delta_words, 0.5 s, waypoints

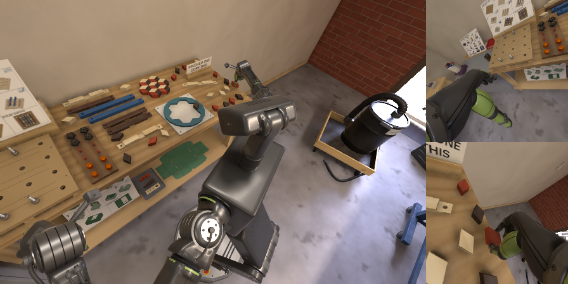R 279 826 1197, 0 100 1, 19 -1 98, 16, tips 15 25 124, 15 69 125, 6 43 69, -9 40 61, -21 40 56. L -311 604 105, -1 100 0, 96 1 -28, 96, tips 15 12 123, 21 -106 124, 4 -106 125, -13 -107 122, -28 -104 102. Base. Camera 889, 11 79 61, 99 -14 0

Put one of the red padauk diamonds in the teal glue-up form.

R left 63 up 18 near 73 ccw 6 close 15t501511498i501488497m500500495r500501496l500501497 L right 0
